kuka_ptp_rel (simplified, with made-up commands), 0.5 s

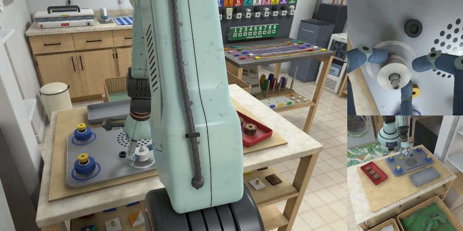R joints -14 15 127 8 17 24, 388 125 42, 18 13 -98, 94 -32 13, 40, tips 0 -34 136, 17 9 128, -25 17 133. Torso joints 225. Base. Camera -225 36 524, 86 -3 -50, -3 -100 0

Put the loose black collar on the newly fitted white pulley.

PTP_REL {A1 -0.08, A2 -1.73, A3 -0.27, A4 -0.92, A5 1.97, A6 1.03}
GRIP(55.9)
SET_thumb({thumb_x 0.0, thumb_y -0.8, thumb_z -0.8})
SET_index({index_x 12.5, index_y 7.4, index_z 8.9})
SET_middle({middle_x -5.4, middle_y 2.0, middle_z 5.3})
